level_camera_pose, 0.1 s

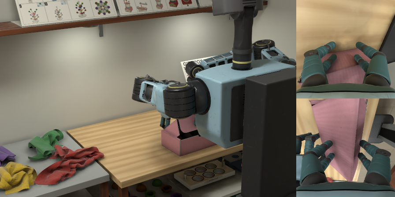R 175 694 1748, -2 100 4, 53 5 -85, 62, tips 19 -38 131, 19 40 131, -19 40 131, -19 -38 131. L 102 774 1840, 29 94 18, 80 -34 50, 46, tips 19 31 131, 19 -31 131, -19 -32 131, -19 31 131. Base. Camera 827, -1 32 95, 100 3 0
R544673687498600504553505415062t500500500i500500500m500500500r500500500 L526694710529594518580466550046t500500500i500500500m500500500r500500500 B500500500

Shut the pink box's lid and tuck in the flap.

R544677687491599515552517416058i500496501m500495500 Lm500501500
